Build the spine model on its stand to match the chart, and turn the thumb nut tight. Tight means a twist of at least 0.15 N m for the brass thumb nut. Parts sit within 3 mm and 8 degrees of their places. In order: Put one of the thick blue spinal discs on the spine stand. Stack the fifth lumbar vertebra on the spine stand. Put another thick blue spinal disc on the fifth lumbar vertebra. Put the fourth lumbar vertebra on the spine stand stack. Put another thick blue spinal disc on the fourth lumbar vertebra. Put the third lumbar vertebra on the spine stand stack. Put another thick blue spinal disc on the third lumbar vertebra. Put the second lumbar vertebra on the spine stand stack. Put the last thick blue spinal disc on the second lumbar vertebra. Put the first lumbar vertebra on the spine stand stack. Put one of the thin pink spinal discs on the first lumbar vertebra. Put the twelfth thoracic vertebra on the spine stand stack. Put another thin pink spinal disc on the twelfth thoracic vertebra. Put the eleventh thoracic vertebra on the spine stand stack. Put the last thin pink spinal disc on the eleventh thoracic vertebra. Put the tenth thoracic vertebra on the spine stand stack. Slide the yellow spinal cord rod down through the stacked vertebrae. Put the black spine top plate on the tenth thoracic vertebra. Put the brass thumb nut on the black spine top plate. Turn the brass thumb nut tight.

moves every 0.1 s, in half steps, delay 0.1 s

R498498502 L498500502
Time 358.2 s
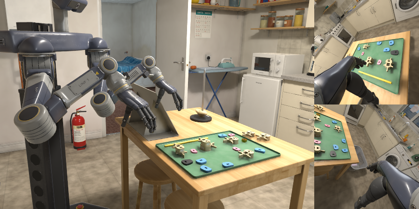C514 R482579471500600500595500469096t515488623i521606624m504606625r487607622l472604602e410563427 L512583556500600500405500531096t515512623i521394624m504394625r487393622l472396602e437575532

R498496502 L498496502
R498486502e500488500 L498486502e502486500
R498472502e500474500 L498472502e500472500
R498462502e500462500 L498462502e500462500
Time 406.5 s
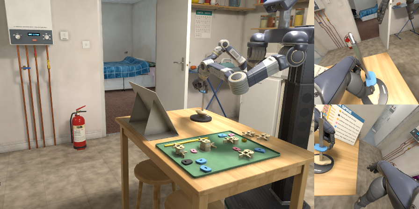C514 R591561732500600500400500494096t515488623i521606624m504606625r487607622l472604602e675560746 L575588675531592524560501420029t515484624i515426625m506455562r490458556l478458551e602555570

L502592498e523538504
L502592498
L502580498
L502564498
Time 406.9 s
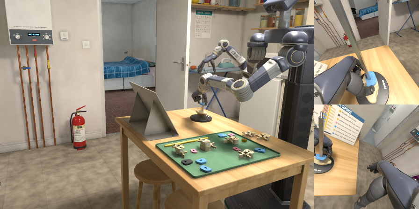C514 R591561732500600500400500494096t515488623i521606624m504606625r487607622l472604602e675560746 L575609675531592524560501420029t515484624i515426625m506455562r490458556l478458551e607564571

L502542500
L502522500
L502508498
hold
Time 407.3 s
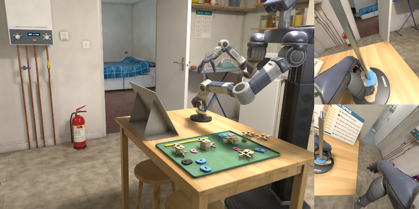C514 R591561732500600500400500494096t515488623i521606624m504606625r487607622l472604602e675560746 L575617676531592524560501420029t515485624i515426625m506455562r490458556l478458551e610568572

hold
Lt500493499i501507499
Lt500499500i500501500
Lt500501500i500499500
L502496498t500502500i500497500
L497480492t500503500i500496500
L487464482t500506500i500493500m500501502r500501501l500501501
L474460458t499509500i500489500m500501506r500503503l500500503e491482471
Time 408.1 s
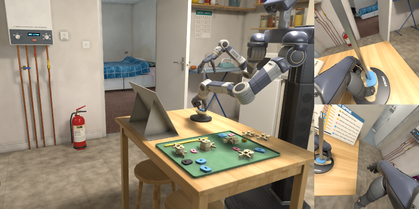C514 R591561732500600500400500494096t515488623i521606624m504606625r487607622l472604602e675560746 L574615675531592524560501420033t516487624i515423625m506455562r490458556l478458551e610567572

L463466430t499507500r500501506l500501504e496484456
L460474406502498498500m500500506r500501505l501502506e510496443
L466482390502496498500t500501500m500500506e523504435
L473486383502494498500r500500502l500501502e531508433
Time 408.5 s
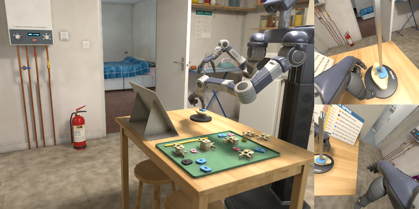C514 R591561732500600500400500494096t515488623i521606624m504606625r487607622l472604602e675560746 L566608661531592525561501421046t515495624i515412625m506456568r490460561l478459555e610565562

L479490382502494498500m500501504r500500502l500500502e533506437
L482492381500494498500r500500502e536506441
L484494379500494498500m500500501r500500502e539504444
L488494378502494498500r500500502e539504448
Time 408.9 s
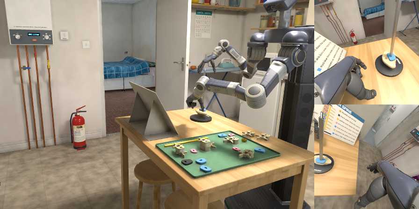C514 R591561732500600500400500494096t515488623i521606624m504606625r487607622l472604602e675560746 L561606635531591527565501424046t515495624i515412625m506457574r490460564l478460558e618567548

L490494380502494498500l501501501e540502454
L492496379502494498500e537500459
L494496379502494498500e536496461
L496496379502494498500e532494466
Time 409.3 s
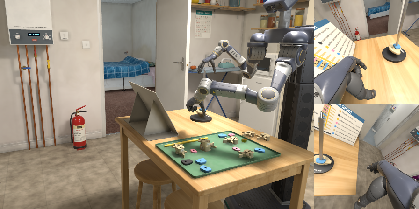C514 R591561732500600500400500494096t515488623i521606624m504606625r487607622l472604602e675560746 L558605608530590530569501427046t515495624i515412625m506456574r490460566l479461560e627568537

L498498378502494498500e529492468
L498502378500494498500e524490473
L500504378500494498500e518486474
L502504380502494498500e514482475
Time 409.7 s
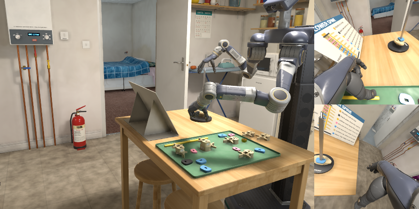C514 R591561732500600500400500494096t515488623i521606624m504606625r487607622l472604602e675560746 L557605581530590533572501431046t515495624i515412625m506456574r490460566l479461560e635567530

L503508382502494498500e507480480
L505516391e499480486
L505522406500496500500e494482489
L504524434e491490496
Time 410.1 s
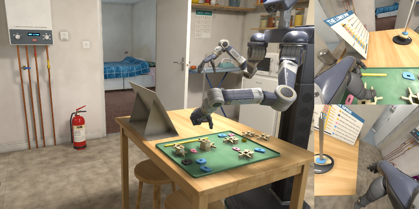C514 R591561732500600500400500494096t515488623i521606624m504606625r487607622l472604602e675560746 L558607555530589535575501434046t515495624i515412625m506456574r490460566l479461560e637563525

L503524463
L504516487
L502504498
hold
